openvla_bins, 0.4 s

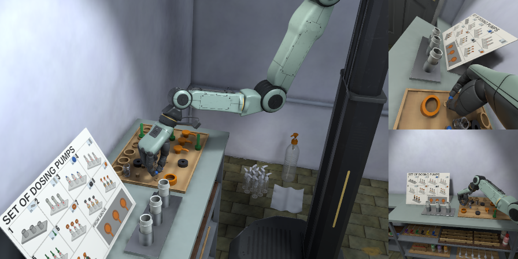R -133 141 1410, -4 87 50, -70 33 -63, 0, tips 19 42 148, 22 70 150, 8 54 76, -14 51 68. Camera 883, 4 -87 -50

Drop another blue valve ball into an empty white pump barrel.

133 111 64 127 148 139 0 128 128 128 128 128 128 128 128 128 128 128 128
